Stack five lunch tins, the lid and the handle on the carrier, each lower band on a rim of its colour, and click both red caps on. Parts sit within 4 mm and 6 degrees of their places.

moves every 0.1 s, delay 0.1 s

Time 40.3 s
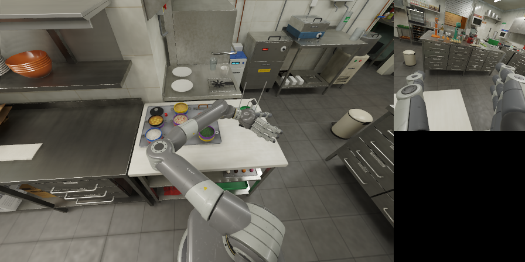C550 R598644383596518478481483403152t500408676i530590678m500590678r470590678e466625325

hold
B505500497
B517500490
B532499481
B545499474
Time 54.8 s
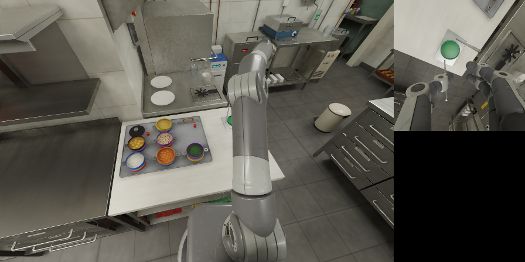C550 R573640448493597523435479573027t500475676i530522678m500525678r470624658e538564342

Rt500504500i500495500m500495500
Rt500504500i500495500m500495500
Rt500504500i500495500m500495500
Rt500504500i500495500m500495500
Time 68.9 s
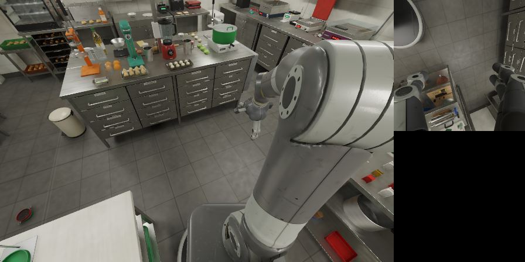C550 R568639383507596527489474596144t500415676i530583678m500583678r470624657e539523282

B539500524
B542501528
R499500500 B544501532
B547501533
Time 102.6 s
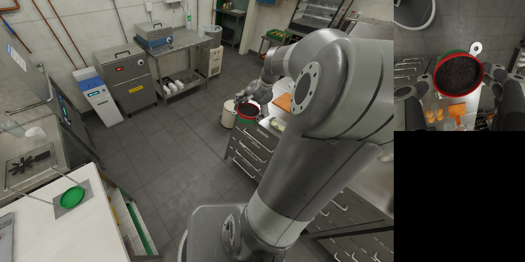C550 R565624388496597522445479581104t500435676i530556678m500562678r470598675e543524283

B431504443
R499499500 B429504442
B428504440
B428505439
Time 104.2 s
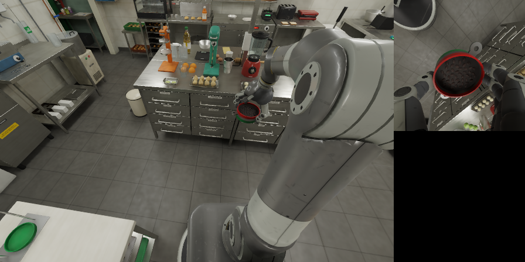C550 R565624389496597522445479581104t500435676i530556678m500562678r470598675e543524283

B430504444
B432504444
B434504446
B435504447
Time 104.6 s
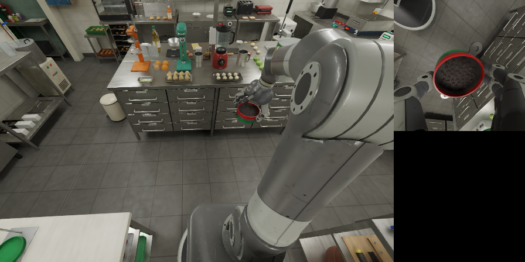C550 R565624389496597522445479581104t500435676i530556678m500562678r470598675e543524283

B436503449
B438503451
B440503452
B442503454
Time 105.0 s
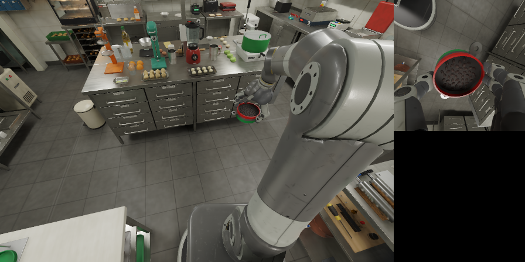C550 R565624389496597522445479581104t500435676i530556678m500562678r470598675e543524283

B444502456
B446502458
B448502458
B451502460
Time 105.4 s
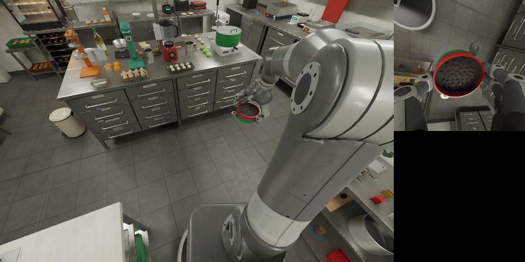C550 R565624389496597522445479581104t500435676i530556678m500562678r470598675e543524283

B454502463
R499499500 B456501466
B459501468
B462501469
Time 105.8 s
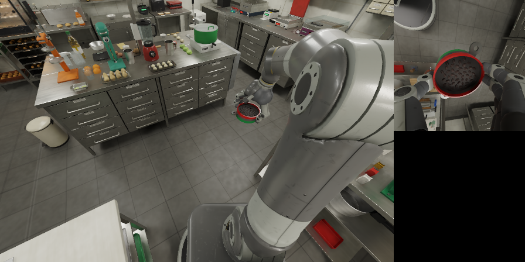C550 R565624389496597522445479581104t500435676i530556678m500562678r470598675e543524284

B465501471
B467501474
B470501477
B474500480
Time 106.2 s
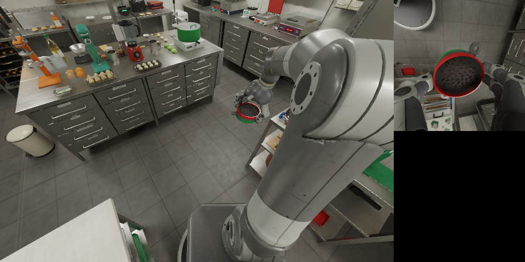C550 R565624389496597522445479581104t500435676i530556678m500562678r470598675e543524283

B477500483
R498499501 B480500483
R499499500 B483500485
B486500488
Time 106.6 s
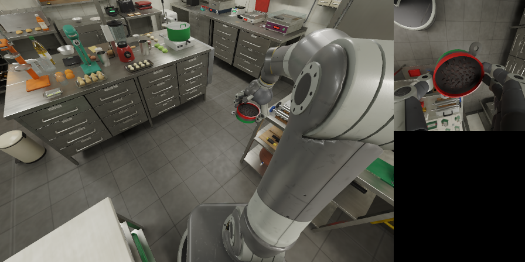C550 R565624389496597522445479581104t500435676i530556678m500562678r470598675e543524283

B489500490
B493500492
hold
hold
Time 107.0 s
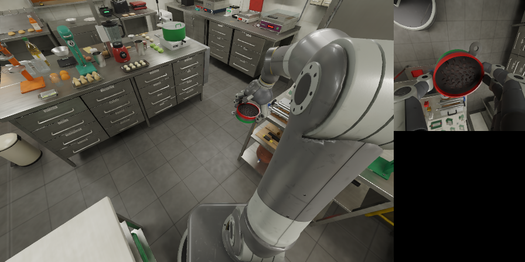C550 R565624389496597522445479581104t500435676i530556678m500562678r470598675e543524283

hold
hold
hold
B500500501
